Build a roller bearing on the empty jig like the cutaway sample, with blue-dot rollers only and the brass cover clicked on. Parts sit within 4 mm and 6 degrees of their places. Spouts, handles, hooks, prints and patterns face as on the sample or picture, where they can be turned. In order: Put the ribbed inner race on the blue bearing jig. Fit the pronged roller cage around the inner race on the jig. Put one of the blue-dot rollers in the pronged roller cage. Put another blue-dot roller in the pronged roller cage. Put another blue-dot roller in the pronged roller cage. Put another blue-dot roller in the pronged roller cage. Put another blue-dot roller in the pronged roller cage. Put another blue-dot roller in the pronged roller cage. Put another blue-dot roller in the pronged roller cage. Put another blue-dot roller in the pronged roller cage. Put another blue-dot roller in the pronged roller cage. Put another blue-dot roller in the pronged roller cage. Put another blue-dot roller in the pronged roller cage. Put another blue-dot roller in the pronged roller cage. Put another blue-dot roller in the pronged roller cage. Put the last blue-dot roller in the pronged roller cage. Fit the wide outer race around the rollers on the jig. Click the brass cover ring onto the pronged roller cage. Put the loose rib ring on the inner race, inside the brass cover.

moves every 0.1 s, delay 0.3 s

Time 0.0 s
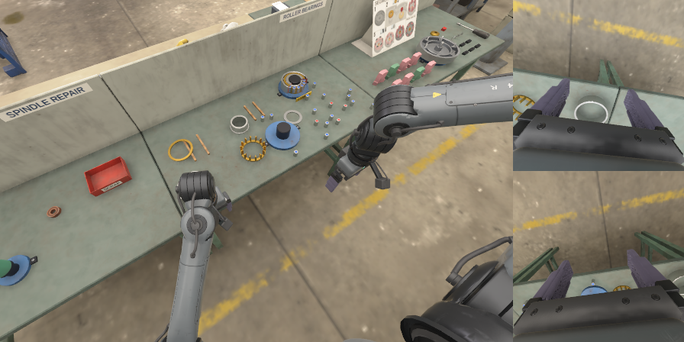C561 R566654326500600500416500445094e622541301 L466669301500600500416500445094e461644216 E467561

hold
B499498502
B497493507
B494486514
B492479521
B489472528
B486466535
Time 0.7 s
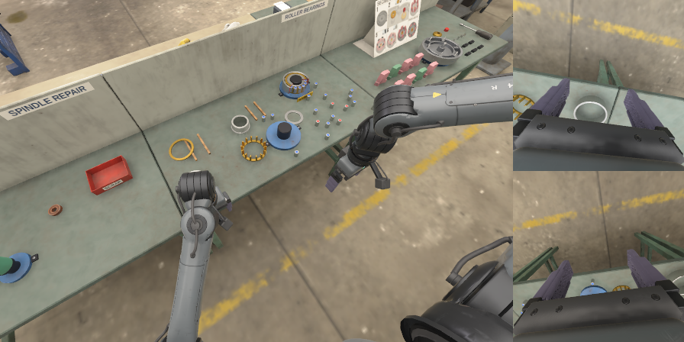C561 R566654325500600500416500445094e622542300 L466669301500600500416500445094e461644216 E467561

B484460541
B483454546
B481449550
B480445554
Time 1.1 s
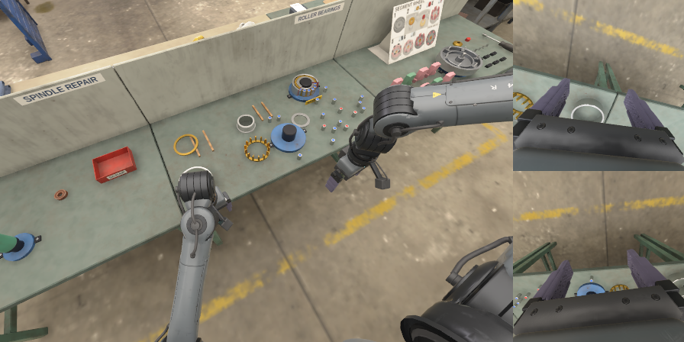C561 R566654325500600500416500445094e621541299 L466669301500600500416500445094e459644217 E467561

B479442559
B478439562
B477436564
B477435565
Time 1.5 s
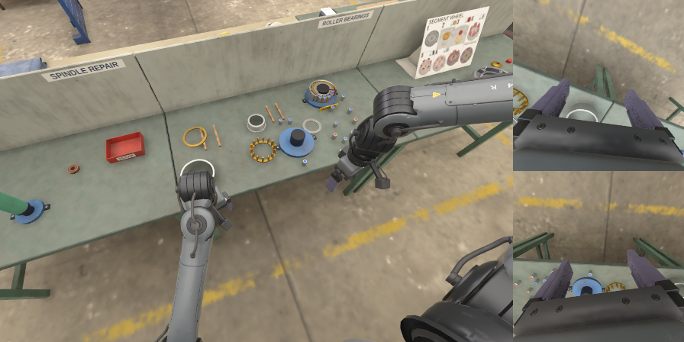C561 R566654325500600500416500445094e621541298 L466669301500600500416500445094e458644217 E467561

B477434566
B476434566
B476435566
B477436564
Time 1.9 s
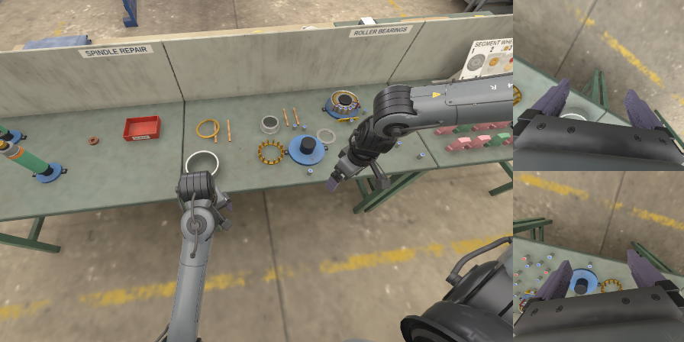C561 R566654325500600500416500445094e620541298 L467669301500600500416500445094e458644217 E467561

B478439561
B479442558
B480446555
B482450550
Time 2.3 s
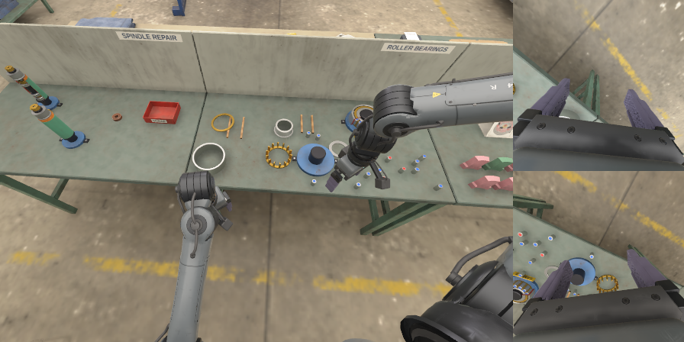C561 R566654325500600500416500445094e620541298 L466669301500600500416500445094e458644217 E467561

B483455545
B485460540
B487466534
B489473528
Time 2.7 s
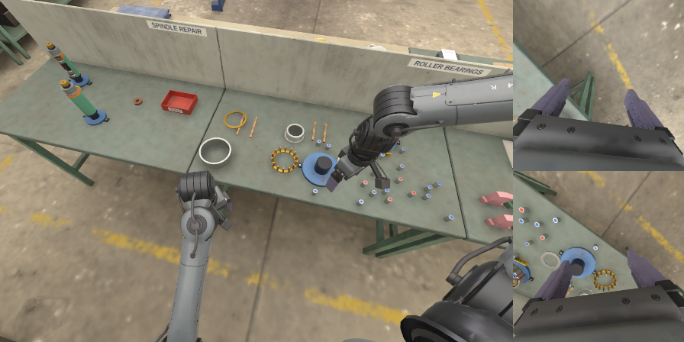C561 R566654326500600500416500445094e621541299 L467669301500600500416500445094e459644216 E467561

B491480521
B494487514
B497493507
hold
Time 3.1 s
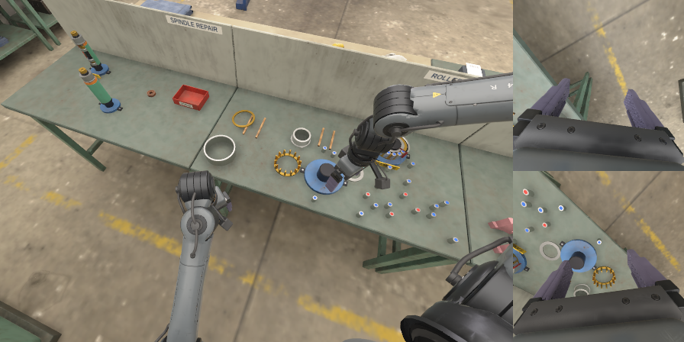C561 R567654326500600500416500445094e621541300 L467669301500600500416500445094e460644216 E467561

hold
hold
hold
hold
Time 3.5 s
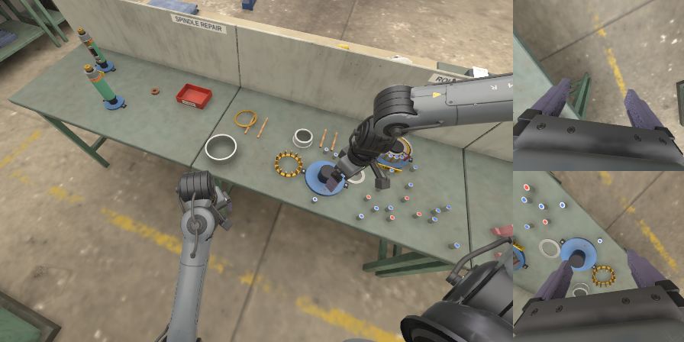C561 R566654326500600500416500445094e622541301 L467669301500600500416500445094e461644216 E467561

E490501
E465503
E431505
E401507
E385508
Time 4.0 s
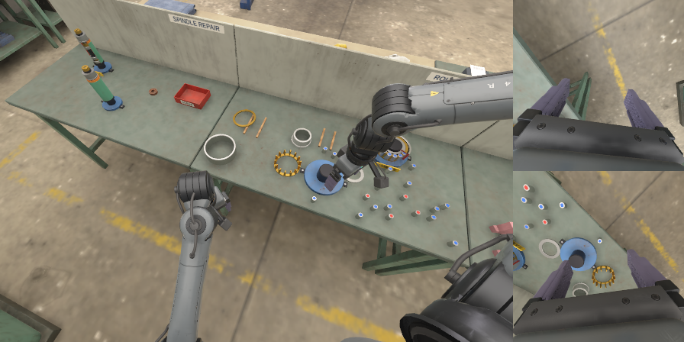C562 R564654327500600500418500443094e620541304 L465669300500600500418500443094e462644215 E466561

E386508
E406507
E440505
hold
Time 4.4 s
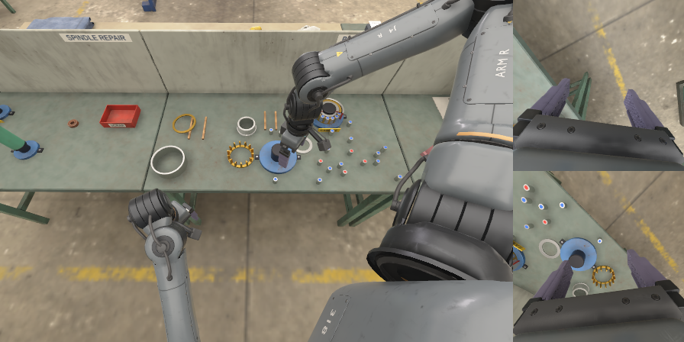C563 R521653345500600500448500415094e581541347 L441669280500600500447500415094e472644201 E442563

hold
hold
hold
hold
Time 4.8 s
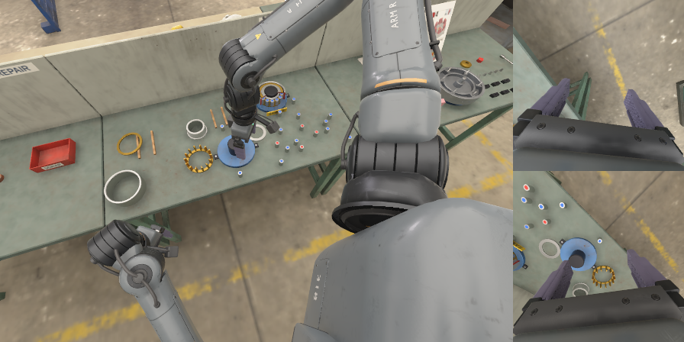C564 R491653347500600500472500404094e549541364 L431668264500600500472500404094e482643195 E427564

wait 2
R500500501
R499500503500499501500
R497500505500498502500
R495500508501497503500
R493500512501495504500
R492500515501494504500e510508502
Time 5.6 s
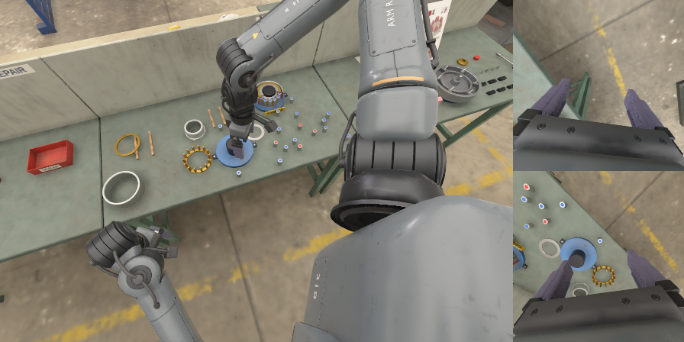C564 R490653347500600500473500404094e549541365 L430668263500600500472500404094e482643195 E427564

R492500517502493505500e512510502
R491501520502491506500e514511502
R490502522502490506500e515513503
R489503523503489507500e515517503
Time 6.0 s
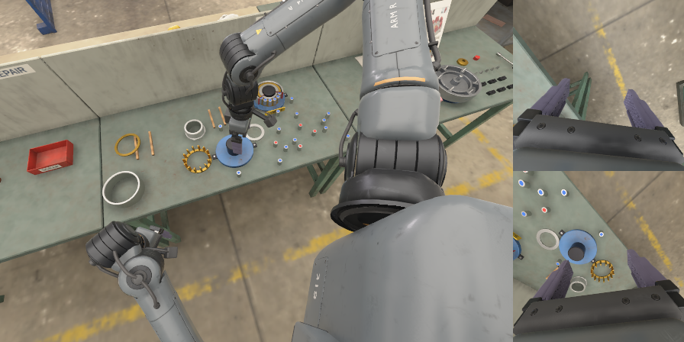C564 R487653352494600501480500402094e552543365 L430668263500600500472500404094e482643195 E427564

R488504524505487507500e513516502
R488505525505486507500e513520502
R487506526506485507500e512522502
R485508525507484507500e509523502
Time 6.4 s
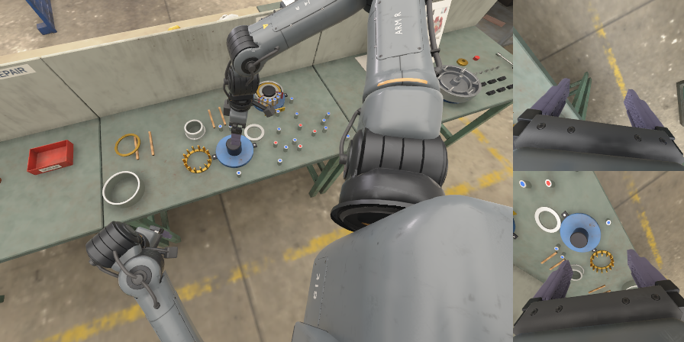C564 R483654362484599502495502400094e558549366 L430668263500600500472500404094e482643195 E427564

R485510524508483506500e506525502
R484511522509481505500e503526502
R482513521510480505500e500527502
R479514519511479505500
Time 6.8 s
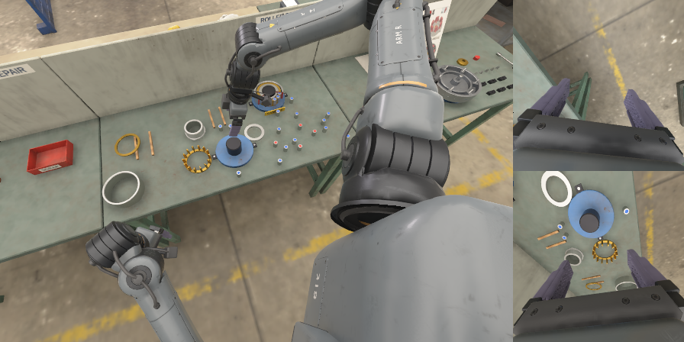C564 R477656373473596506517511402094e563558367 L430668263500600500472500404094e482643195 E427564

R477514516512478503500
R475514514514477502500e489527501
R472515512515476502500e483521501
R467513511517473501500e480522500
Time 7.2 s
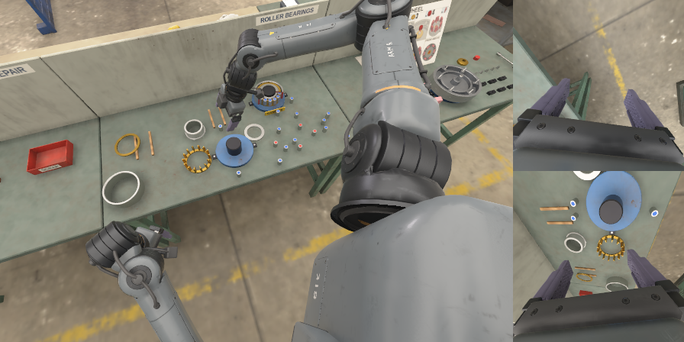C565 R469662382463592510544526414094e563570368 L430668263500600500472500404094e482643195 E427564

R466512507516474500500e478523499
R465510505517475499500e474518499
R464507505518474498500e471514499
R464505506518474496500e470511498
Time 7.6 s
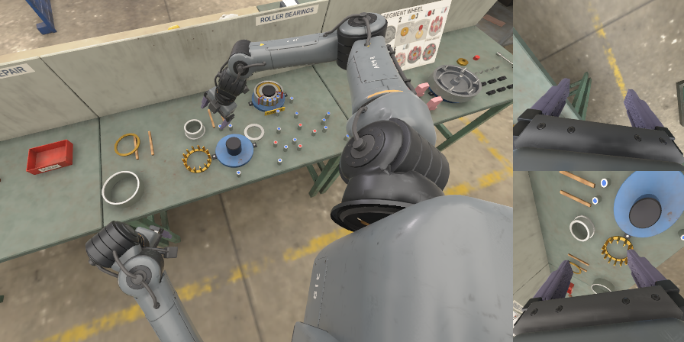C564 R456668387457589515570543443094e556582368 L430668263500600500472500404094e482643195 E427564

R468505507518476494500e469509497
R474504509516479492500e469504497
R481503513514482491500e470500497
R485500515513485490500e471497496
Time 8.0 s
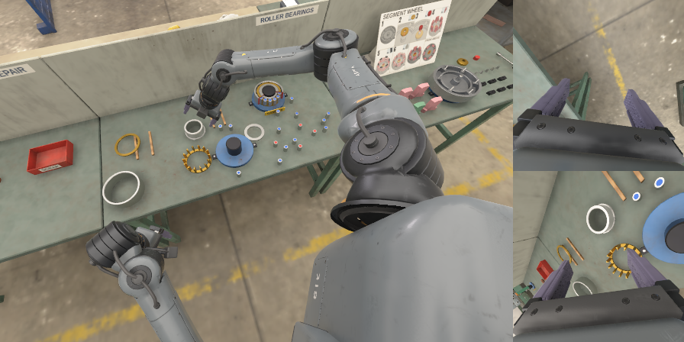C564 R441672390453586519586550487094e544589367 L430668263500600500472500404094e482643195 E427564

R488497516512486490500e472494496
R489494517511487490500e474492496
R491491518510489490500e476490496
R492488518509490491500e478488496
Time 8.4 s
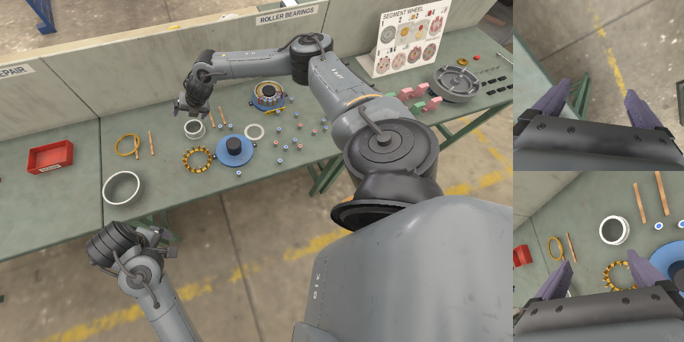C564 R431673395458587526590537523094e531590366 L430668263500600500472500404094e482643195 E427564

R493487517509491492500e483488496
R495486516508493493500e484491496
R497487515507495494500e486492496
R497488513506495495500e489492497
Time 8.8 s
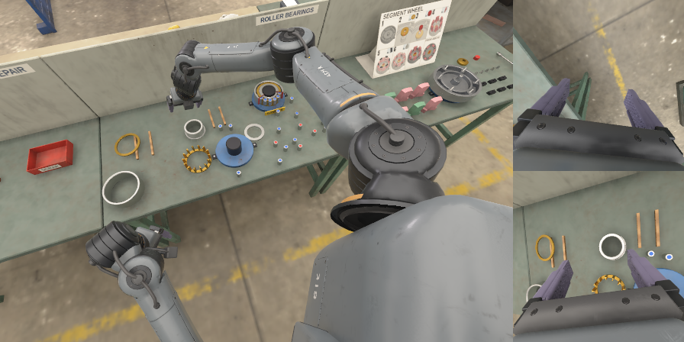C565 R427669403466588532588518544094e520585364 L430668263500600500472500404094e482643195 E427564

R497489510505496496500e491492498
R498491507503497497500
R499494505502499498500
R500497503
